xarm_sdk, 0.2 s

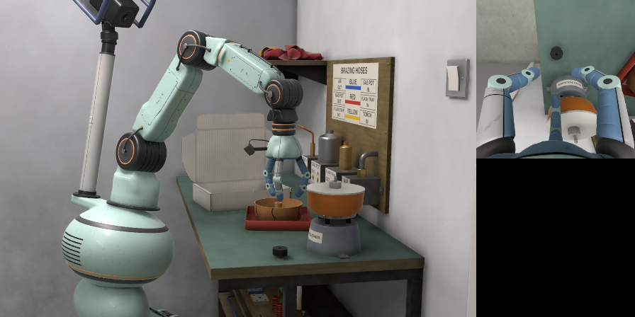R 51 -529 172, 1 -1 -100, 87 49 0, 58, tips 0 -37 147, 32 19 147, -32 19 147. Base. Camera -1019 -1563 477, 66 74 -15, 75 -66 0
arm.set_servo_cartesian([50.9, -528.8, 171.8, 179.7, 0.8, 119.1])
arm.set_gripper_position(346)
arm.move_thumb(0.0, -36.7, 146.9)
arm.move_index(31.9, 18.7, 147.0)
arm.move_middle(-31.7, 18.8, 146.6)
base.move(0.0, 0.0, 0.0)

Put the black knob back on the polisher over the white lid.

arm.set_servo_cartesian([44.3, -525.6, 135.8, 179.7, 0.8, 109.6])
arm.set_gripper_position(347)
arm.move_thumb(0.0, -37.2, 147.0)
arm.move_index(32.2, 19.0, 147.1)
arm.move_middle(-31.8, 18.9, 146.6)
base.move(-0.1, 0.1, 0.0)
